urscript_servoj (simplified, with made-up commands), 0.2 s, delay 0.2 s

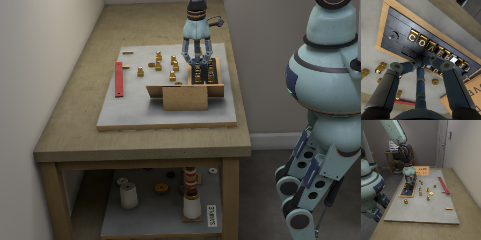R joints 5 26 125 -1 25 -93, 393 -36 60, 1 -2 -100, 0 100 -2, 7, tips 0 -7 146, 12 6 147, -13 6 146. Torso joints 316. Base. Camera 390 1538 722, 4 -87 -49, -100 -2 -4
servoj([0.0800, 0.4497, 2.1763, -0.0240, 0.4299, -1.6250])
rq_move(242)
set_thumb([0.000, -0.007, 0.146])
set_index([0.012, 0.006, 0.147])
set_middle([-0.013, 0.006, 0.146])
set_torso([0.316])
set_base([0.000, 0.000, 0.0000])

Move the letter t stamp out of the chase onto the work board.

servoj([0.0802, 0.4167, 2.1745, -0.0221, 0.4649, -1.6273])
rq_move(255)
set_thumb([0.000, -0.005, 0.144])
set_index([0.004, 0.003, 0.143])
set_middle([-0.005, 0.004, 0.143])
